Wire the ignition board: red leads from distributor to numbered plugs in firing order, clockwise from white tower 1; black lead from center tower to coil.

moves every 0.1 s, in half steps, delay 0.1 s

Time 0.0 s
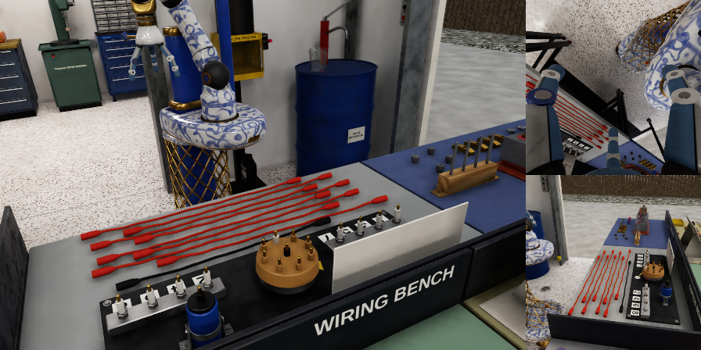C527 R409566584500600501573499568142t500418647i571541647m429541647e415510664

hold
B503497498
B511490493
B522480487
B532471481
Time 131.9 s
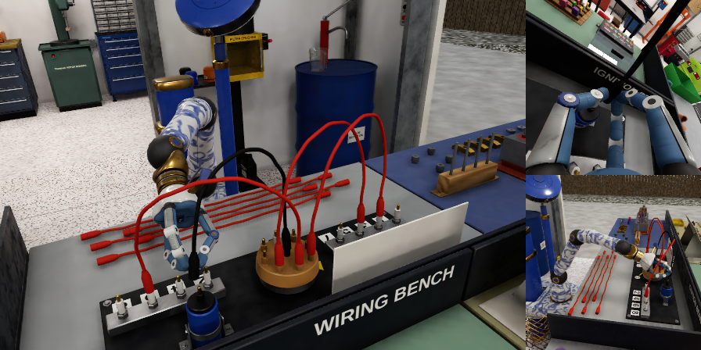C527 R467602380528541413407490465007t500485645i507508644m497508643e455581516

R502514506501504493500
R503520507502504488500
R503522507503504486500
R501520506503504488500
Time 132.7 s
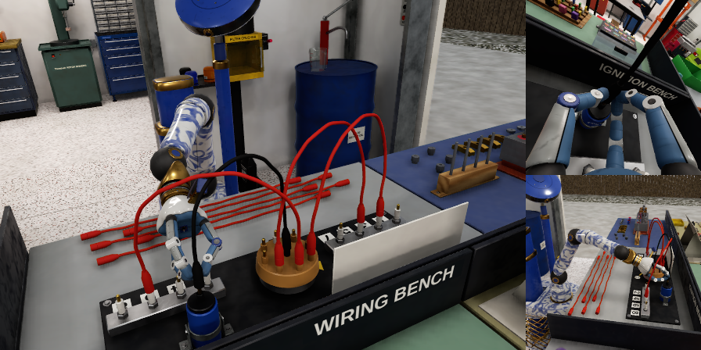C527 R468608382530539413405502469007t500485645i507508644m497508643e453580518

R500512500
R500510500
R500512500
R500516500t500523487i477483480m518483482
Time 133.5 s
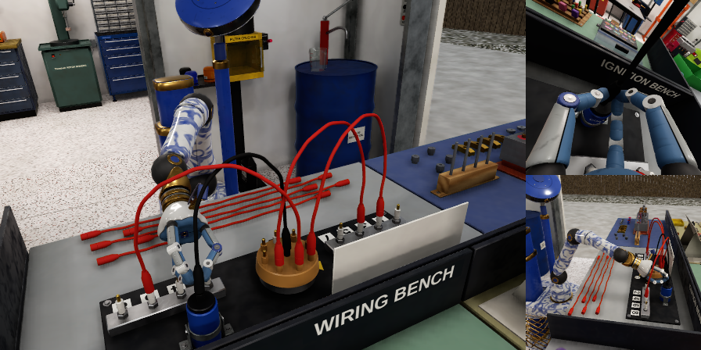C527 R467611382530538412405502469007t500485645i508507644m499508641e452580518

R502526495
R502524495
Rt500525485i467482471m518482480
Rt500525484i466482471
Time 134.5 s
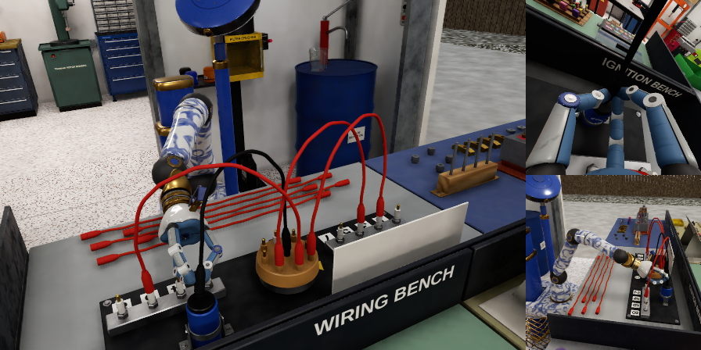C527 R467613383530538412405503469006t500487644i512506645m502506639e452580518

R506522482
R506526482
hold
hold
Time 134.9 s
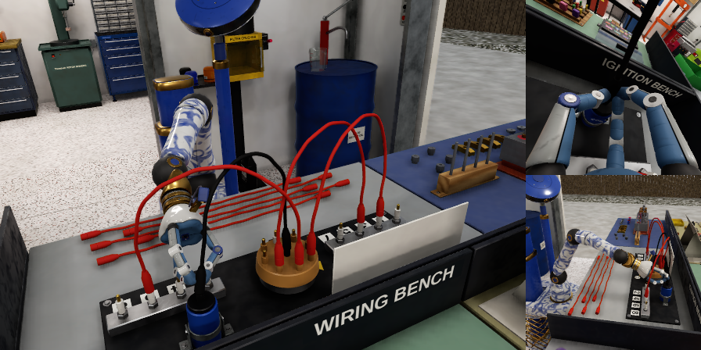C527 R468613382530538412405503469006t500487644i512506645m503506639e452580517

R505518485
R503512488
R502504490
R501500491
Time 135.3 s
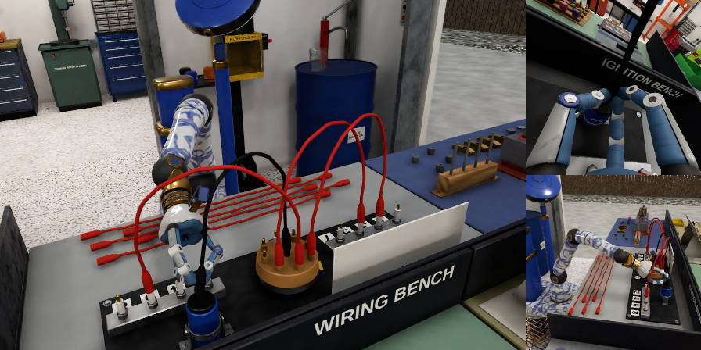C527 R468613382530538413405503469006t500487644i512506645m503506639e452580517

R501498493i466481470
hold
hold
hold
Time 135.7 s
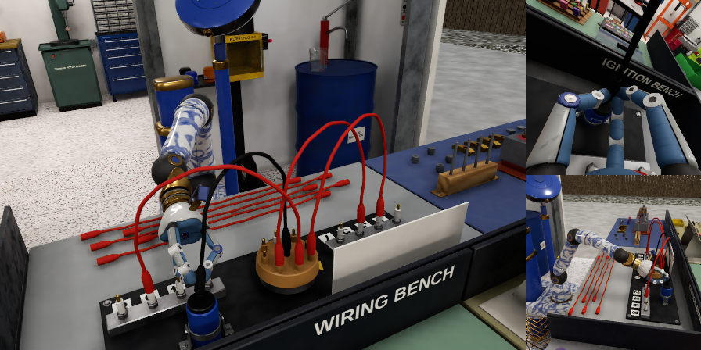C527 R468612382530539413405502468006t500487644i512506645m502506639e452580518

R501502493t500520489i473485480m515487486
Rt500507497i490494495m505495496
Rt500499500i501500500m499500500
R501500493t500499500i501501500m499501500
R501494491t500498500i501501500m499501500
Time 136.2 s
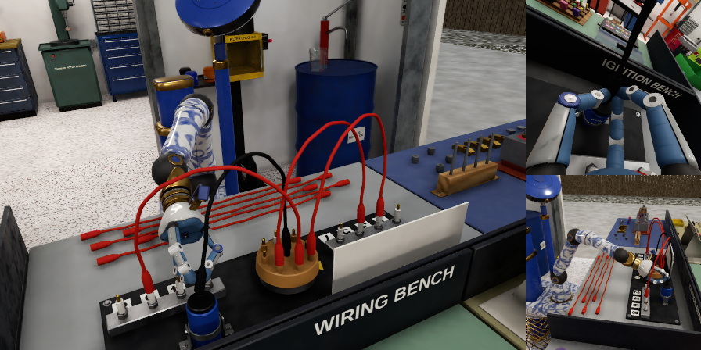C527 R468612382530539413405502468007t500486644i513506646m501506640e452580518

R499486487t500498500i501501499m498502500
R499482487t500493501i506503500m492504502
R500482489t500489502i508505500m485505504
R501490493t500488502m484504505
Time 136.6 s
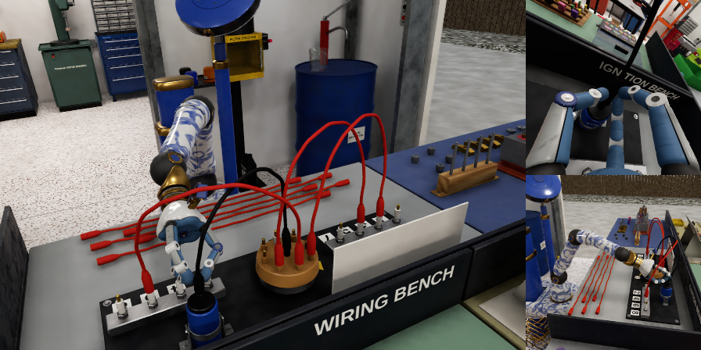C527 R467609380530539413405502469013t500483644i515509646m498508640e453581516

Rt500493501m487503504
Rt500500501m491501503
Ri500500501
hold
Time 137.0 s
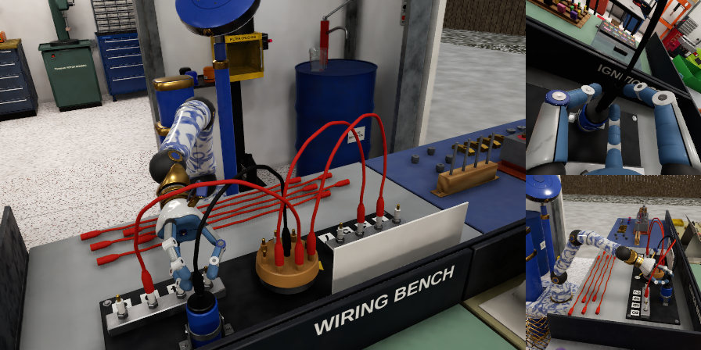C527 R468608379530539413405502469034t500472646i522513646m482512646e453581515

R500500500503500501500t500501500
R500498496510500502500m499501500
R501496493518500506500
R501498491523500508500
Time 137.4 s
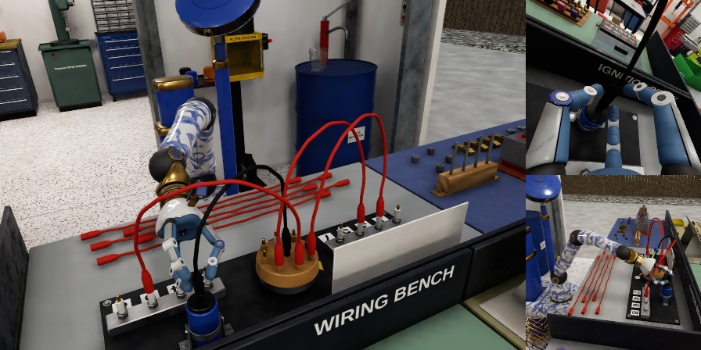C527 R468608379529542414405502469034t500475647i522513647m479512646e454582514

R501498493520500507500
R500500496512500503500
hold
hold
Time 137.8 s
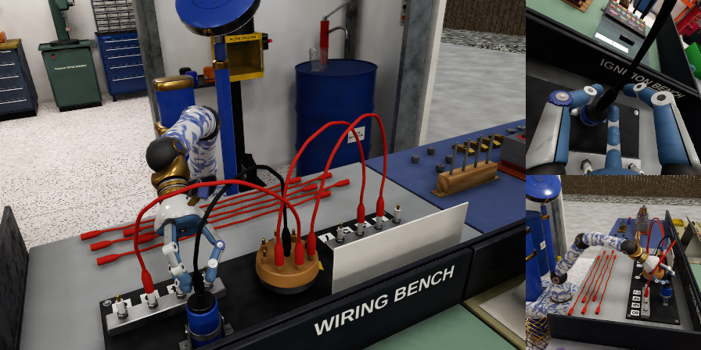C527 R468608378527554421405503469034t500475647i522512647m479513646e457586508

Ri499499500
Rt500505500i495497500m504497500
hold
Rt500505500i495497500
Rt500505500i495497500m504498500
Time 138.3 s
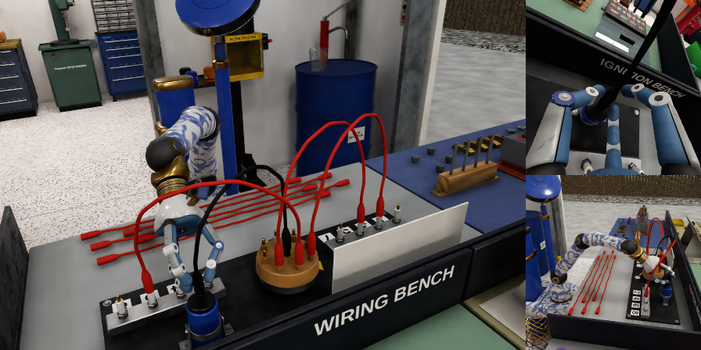C527 R468608378527554421405503469027t500478647i518510647m481511646e457586508

Rt500500499i495497500m504498500
Rt500499500i495497500m502499500
Rt500503499i497498498m501499499
Rt500516494i484491490m515490491
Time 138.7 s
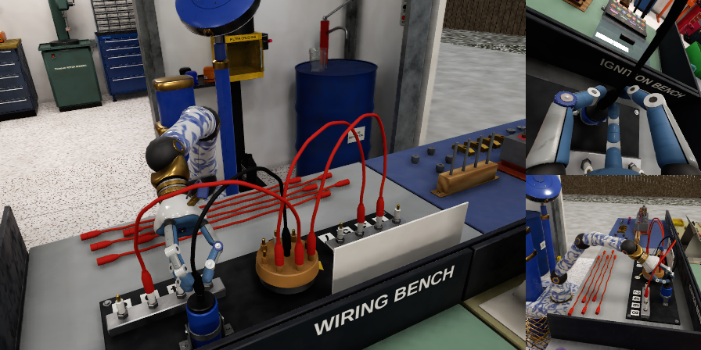C527 R468608378527554421405503469021t500479647i514508648m484510647e457586508

Rt500524487i475485480m525484482
Rt500523488m524484483
Rt500523487i482485485m517485487
Rt500524486m515484488
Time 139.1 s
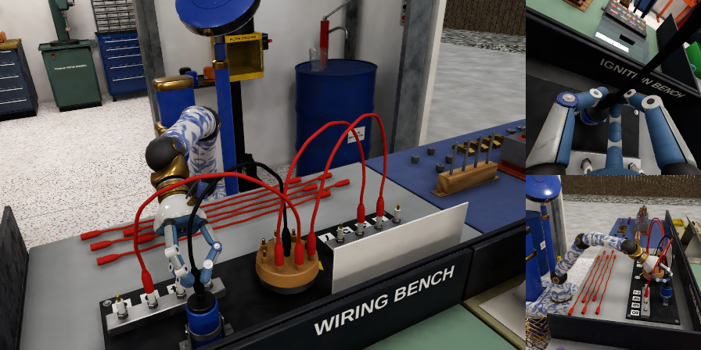C527 R468608378528554421405503469008t500483646i506506643m493508642e457586508

Ri483484485m515483487
Rt500525485i483483485
Rt500526484i482482484m516482485
R500500500497498503500t500527483m517481485
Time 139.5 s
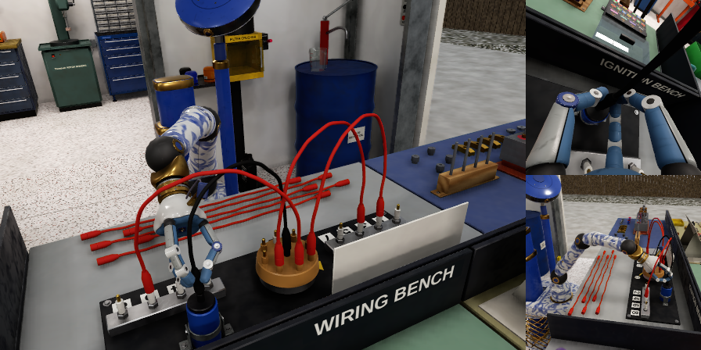C527 R468608378528554421405503469008t500483646i506506643m493508642e457586508

R503502503489494509500t500528483i482482483
R504504505485492511500t500529482i481481482m517480484
R503508503t500531479i479480479m520479481
R502514499497498503500t500532478m520478481
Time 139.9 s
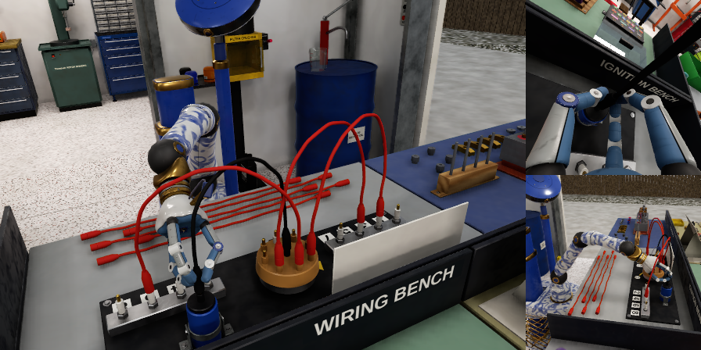C527 R468608378528550418406495465007t500483646i506505643m493507642e457584510

R502518499t500530480m519478481
R502522499i479480479
R501526497t500531479m517478482
R498528496m514478484
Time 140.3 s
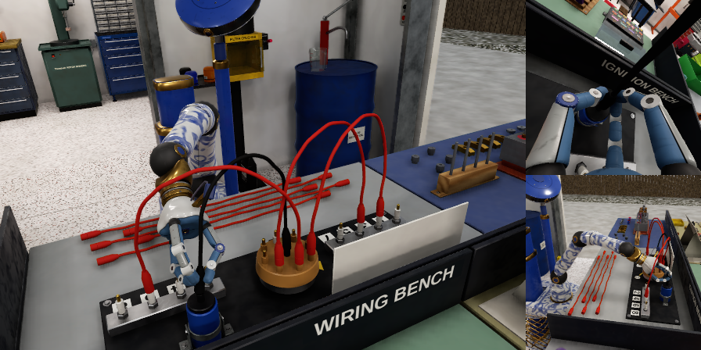C527 R469609379528549417407494465006t500482646i507503643m497507640e456584511

Rt500531481i471486474m520483481
hold
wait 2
R496522495
R496524495
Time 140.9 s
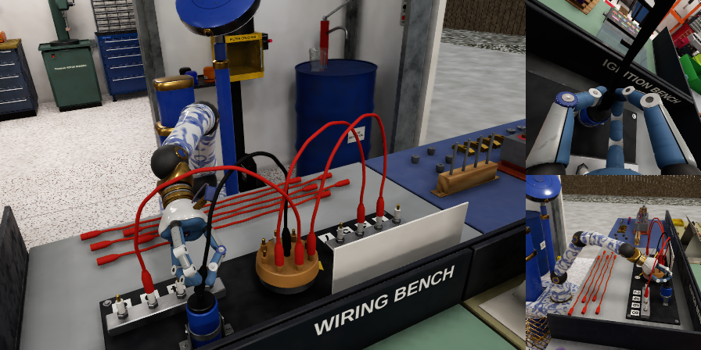C527 R469610379528548417407495465006t500482646i508502643m500506639e456584512

R494526496
R494528496
hold
Rm515484484
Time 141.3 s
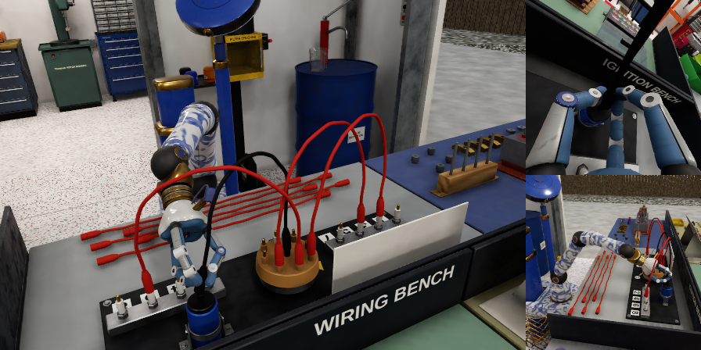C527 R469611379528548417406495465007t500482646i510501643m502506638e456584512

R497524497
hold
R496524495504500500500
R494524496508500494500
R493524494512500486500
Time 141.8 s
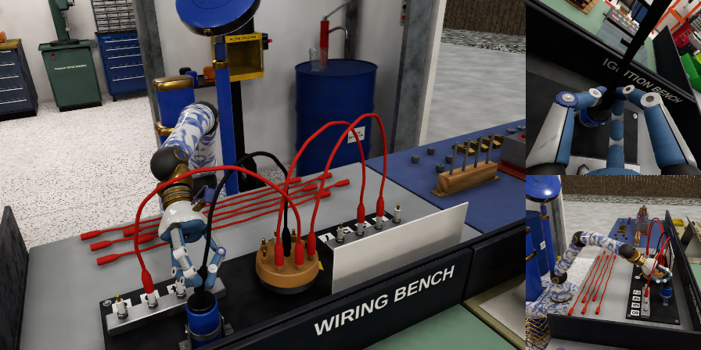C527 R469611379529548417406497465007t500482646i510501643m502506638e456584511

R492524492513500479500
R492524492513498475500
R492524492514498477500
R492522492513500479500
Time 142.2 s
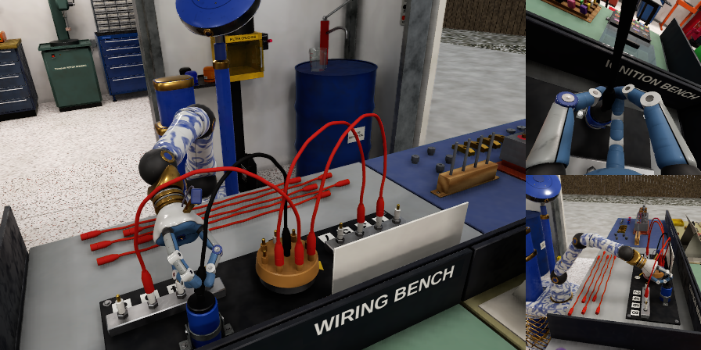C527 R469612378538549421408515465008t500482646i511499643m504505637e454585509

hold
R497516497505500496500
hold
hold
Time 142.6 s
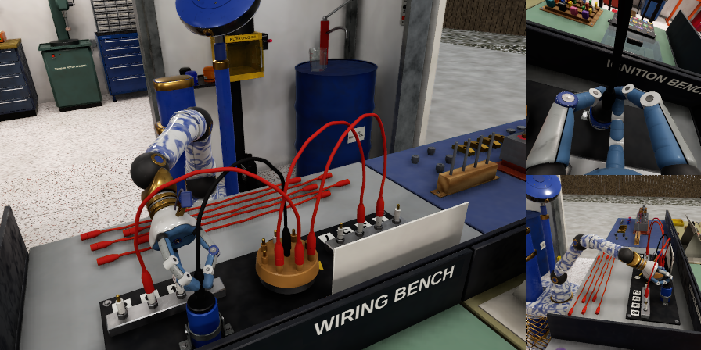C527 R468612378542549423409524466008t500482646i511499643m503505637e452586507

R497508497
R497502497
R497498497
R497496497
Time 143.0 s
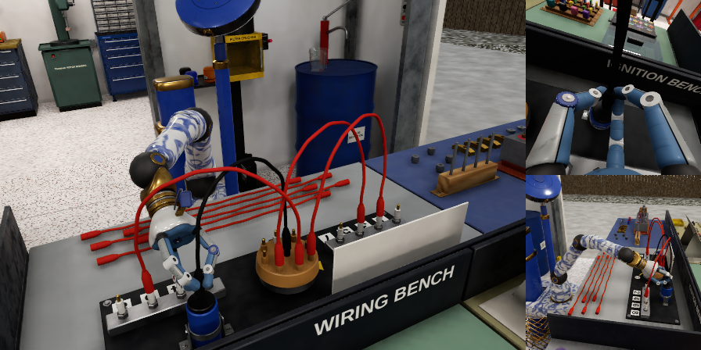C527 R468612378542550424409524466007t500482646i510500643m503506637e452586506

hold
hold
R497496499i470487474m515484483
R497494499
hold
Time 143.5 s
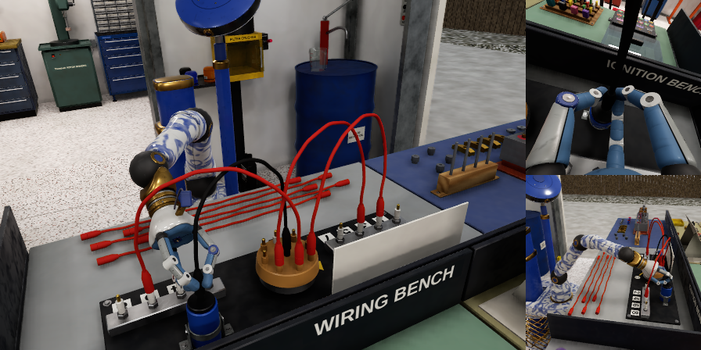C527 R468612378541550424409524466006t500483646i509500643m502506638e452586506

R497494499
hold
hold
R497492499
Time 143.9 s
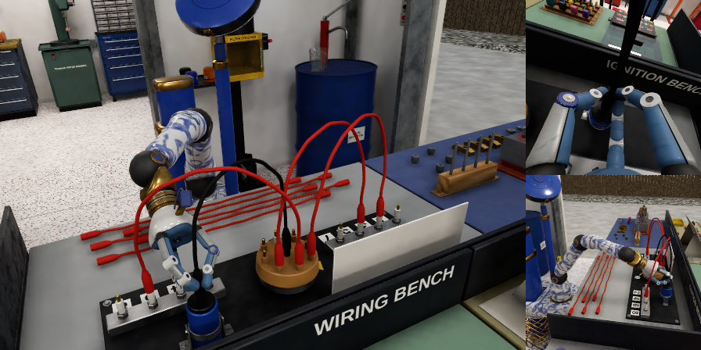C527 R468612378541550424409524466006t500483646i509501643m502507638e452586506

R497490499t500529482i471486475m517483482
Rm515483484
R498490501i470487475m516483484
Rt500525483
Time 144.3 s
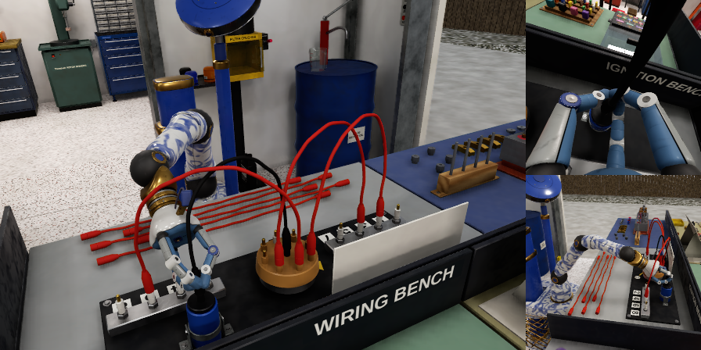C527 R469611377541550424409524466002t500488644i506496641m503507637e452587506

Rm515483484
Rt500494503i506511506m487498509
Rm488498509
Ri505510505
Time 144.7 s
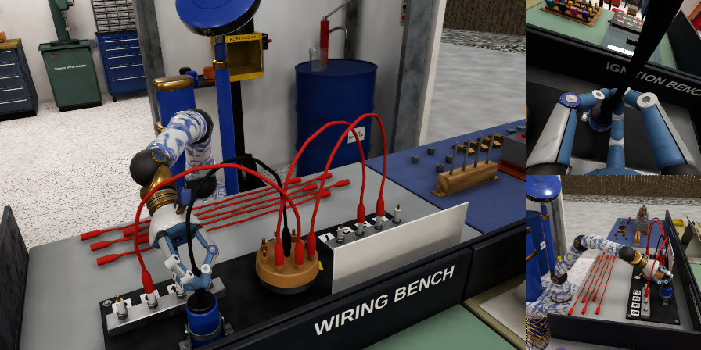C527 R468611377541550424409523466004t500485646i507498643m500508642e452587506

Rm498496502
R501500502m501496501
hold
Rt500508497i492496496m505493496
R502500499499500503500t500506497i495497497m501495496
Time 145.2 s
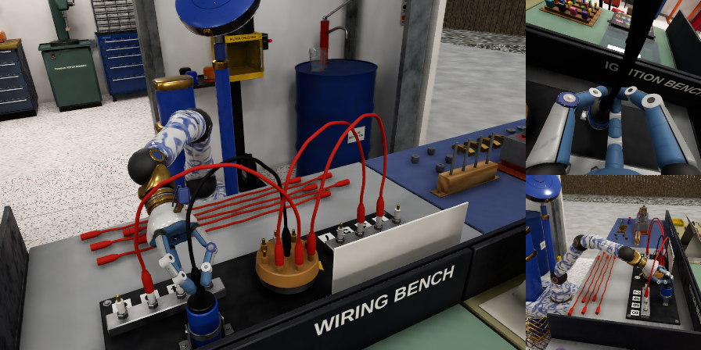C527 R468610378541550424409524466010t500482647i511506647m496506647e452587506

R504500498496500506500t500498499i504503499m491501499
R503498501493500514500t500491500i513508501m483506501
R502496504490500524500t500490501i514509502m482507502
R501492506487500531500m483506501
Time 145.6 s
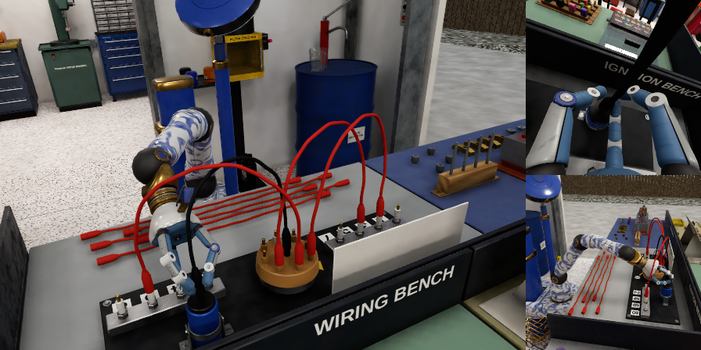C527 R468610377538550422408516465022t500478646i516509646m487510646e453586507

R501490506485500532500t500497500m488504500
R501490506489500524500m497501500
Rm501499500
hold
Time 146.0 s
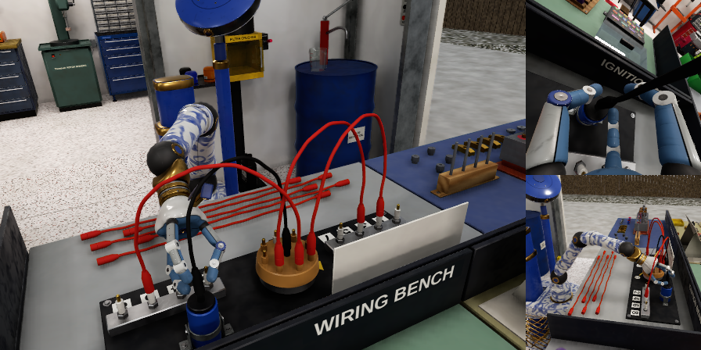C527 R468609379528550418407494464039t500473647i523513647m474515646e456584511

hold
R499502503493500494500
R496504506486500488500
R493504509483500486500
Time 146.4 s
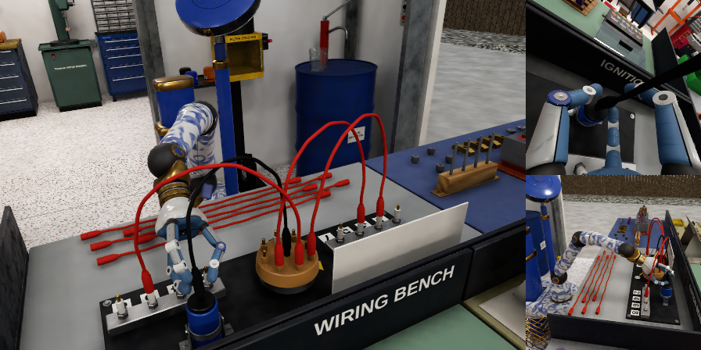C527 R468609379529546416407496465038t500473647i523513647m476513646e455583512

R493506509486500487500
hold
hold
R500500500500500500500
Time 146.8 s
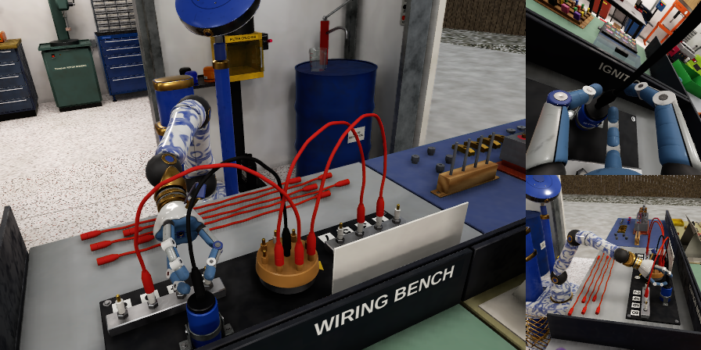C527 R467609380532537413406500465038t500473647i523513647m476513646e450580516

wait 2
Rt500503500i497498500m502499500
Rt500505500i495497500m504498500
Rt500505500
Rt500505500i495497500m504498500
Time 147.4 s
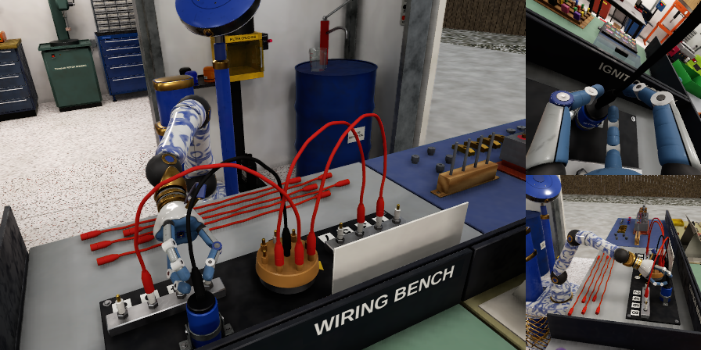C527 R467609380532537413406499465031t500477647i520512647m479512646e450580516

Rt500505500i495497500m504498500
R500500500t500499500i495497500m504498500
Ri495497499m504498500
Ri495497499m504498500
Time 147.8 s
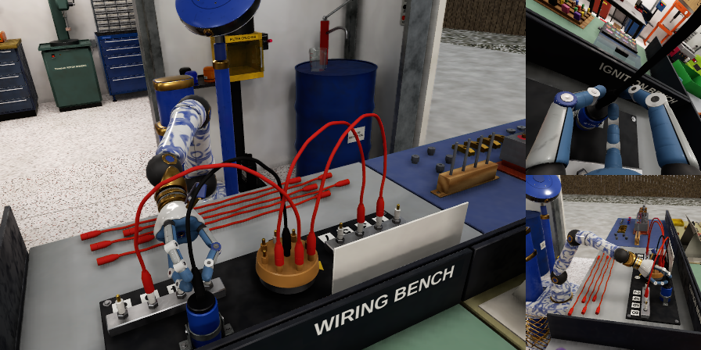C527 R467609380532537413406499465023t500478647i515508647m483510646e450580516

Ri495497500m504498500
Rm504498500
Rt500501500i500499500m504498500
Ri501500500m504497500
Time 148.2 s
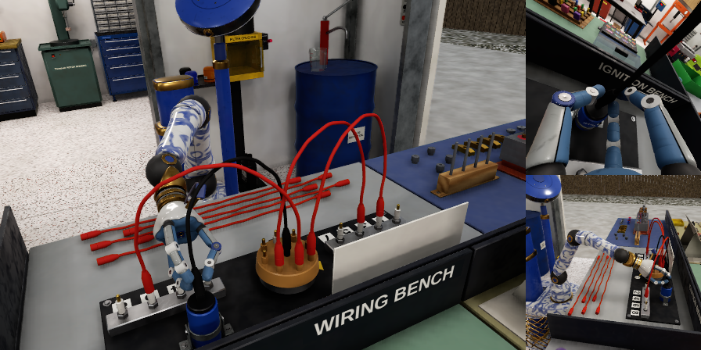C527 R467609380532537413406499465017t500477647i511506647m487508647e450580516

Rm504497500
Rt500507498i491495496m507495496
Rt500519491i477487484m521488485
Rt500528483i467481470m531481471
Rt500528483i469481471m527481474
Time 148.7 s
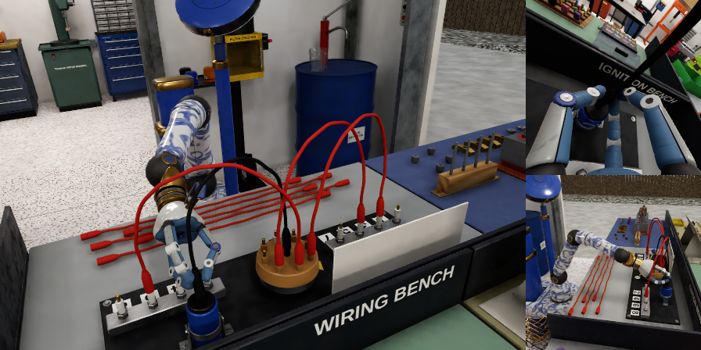C527 R467609380532537413406499465010t500480646i508505646m493506645e450580516

Rt500528483i469481471m523481477
Rt500529482i468480470m524480476
hold
Rm524479476
hold
R500500500508500503500
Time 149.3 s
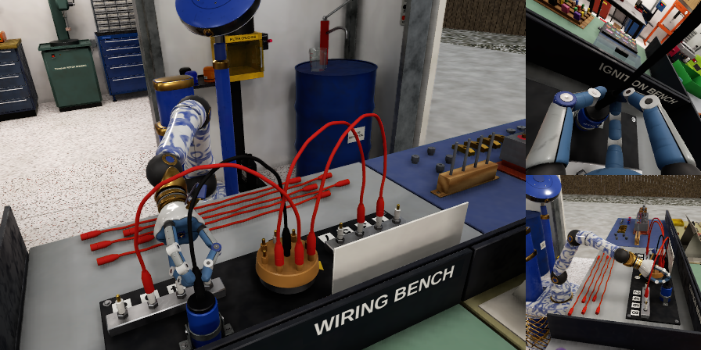C527 R467610380532537413406499465007t500481646i507505645m496506643e450580516

R502502495516500506500m523479477
R503504492520500511500
R505508491517500510500t500527484i472481474m519480481
R504510494512502508500t500529481i469479470m522478477
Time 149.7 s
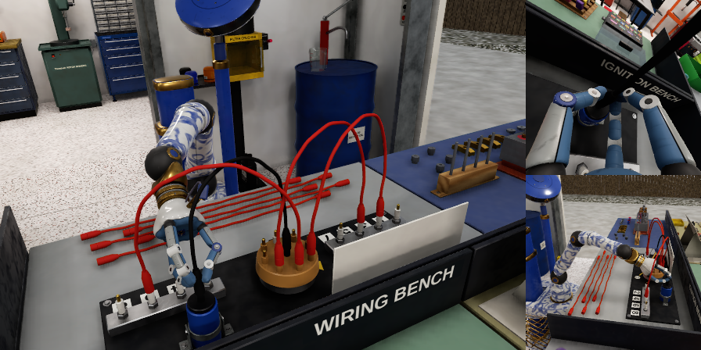C527 R467610379530548417406498465007t500481646i507505645m496506643e453582513

R502512495t500530481
R501512497503500501500t500529482
R501512497m521478478
hold
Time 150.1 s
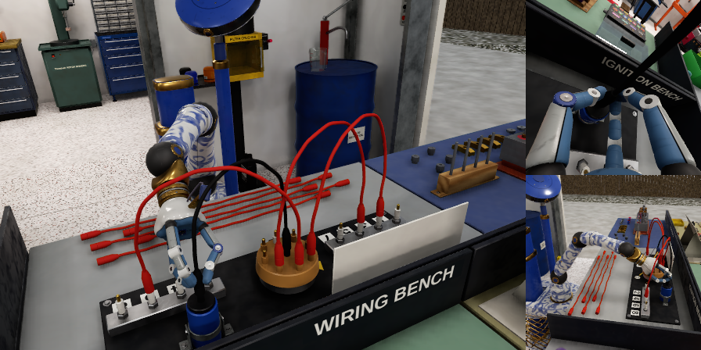C527 R468610379529551419406498465007t500480646i507504645m497506643e455584511

hold
R501506497m520477479
R501500497
R501498497
R501496497
Rt501530481i470480471m520477479
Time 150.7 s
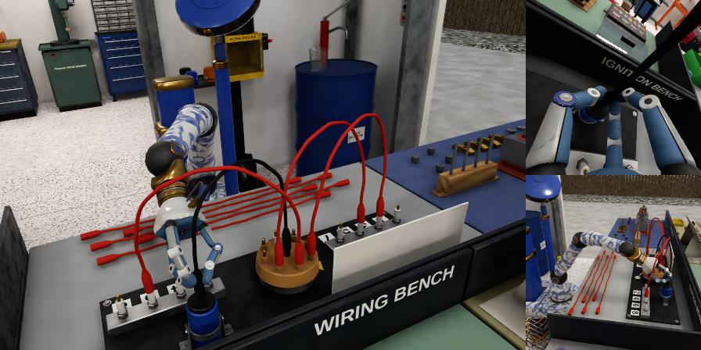C527 R467610379529552419406498465007t500480646i507504645m496505643e455584510

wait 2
R502496499t500516492i483489488m512490491
R503494501500502500500t500500501i499500500m501500500
Rt500499500i501500500m499500500
R504494500t500499500i501500500m499500500
